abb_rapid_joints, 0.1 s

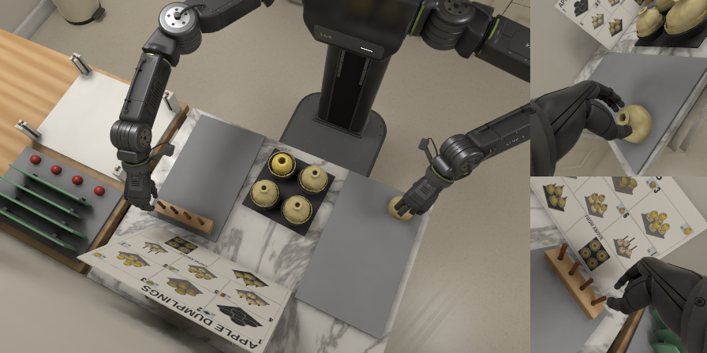R joints 91 35 -101 48 104 -47 -11, 715 -287 111, 0 0 -100, 94 35 0, 9, tips 13 24 104, 13 55 106, 6 36 62, -9 34 55, -18 33 50. L joints 90 88 -107 129 60 -44 32, 428 305 60, 0 0 -100, -94 34 0, 32, tips 12 -17 105, 20 -62 105, 5 -62 105, -8 -34 55, -18 -33 50. Torso joints 657. Base. Camera 839 145 1017, -31 -20 -93, -44 90 -5
T_ROB_R: MoveAbsJ [91.4,35.5,-100.5,48.1,103.9,-46.9,-11.1], vmax, fine, tool0;
T_ROB_R: g_MoveTo 8.6;
T_ROB_R: Set_thumb [13.3,24.2,104.1];
T_ROB_R: Set_index [12.5,54.8,105.5];
T_ROB_R: Set_middle [5.7,36.1,61.8];
T_ROB_R: Set_ring [-8.6,34.1,55.3];
T_ROB_R: Set_little [-17.7,33.2,50.0];
T_ROB_L: MoveAbsJ [90.3,88.0,-107.2,128.7,59.8,-43.7,32.5], vmax, fine, tool0;
T_ROB_L: g_MoveTo 32.5;
T_ROB_L: Set_thumb [12.2,-16.8,104.7];
T_ROB_L: Set_index [20.1,-61.8,105.4];
T_ROB_L: Set_middle [5.5,-61.9,105.2];
T_ROB_L: Set_ring [-7.9,-33.9,54.9];
T_ROB_L: Set_little [-18.1,-33.0,49.9];
Set_torso [657.2];
Set_base [0.0,0.0,0.0];

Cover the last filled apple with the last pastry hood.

T_ROB_R: g_MoveTo 8.8;
T_ROB_R: Set_thumb [13.6,24.6,104.2];
T_ROB_R: Set_index [12.8,54.6,105.3];
T_ROB_R: Set_middle [5.7,36.1,61.9];
T_ROB_R: Set_ring [-8.6,33.8,54.5];
T_ROB_R: Set_little [-17.4,33.2,50.2];
T_ROB_L: MoveAbsJ [90.0,87.8,-107.3,128.6,59.3,-43.4,32.8], vmax, fine, tool0;
T_ROB_L: g_MoveTo 25.1;
T_ROB_L: Set_thumb [12.2,-21.8,104.7];
T_ROB_L: Set_index [20.1,-57.8,105.4];
T_ROB_L: Set_middle [5.5,-57.9,105.2];
T_ROB_L: Set_ring [-7.9,-34.0,54.9];
T_ROB_L: Set_little [-18.0,-33.0,49.9];
Set_base [0.0,-0.1,0.0];
